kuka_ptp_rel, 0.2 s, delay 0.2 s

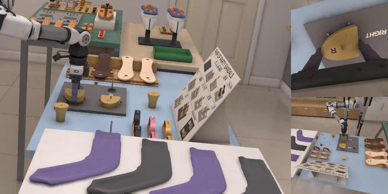R joints 86 90 -106 131 -101 78 -134, 567 -126 45, 0 0 -100, -1 100 0, 89. Torso joints 599. Base. Camera 703 -1860 687, 7 94 -34, 99 -3 12

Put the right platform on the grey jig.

PTP_REL {A1 -0.03, A2 -0.32, A3 -0.75, A4 -0.31, A5 -0.68, A6 -0.40, A7 -0.11}
GRIP(77.8)
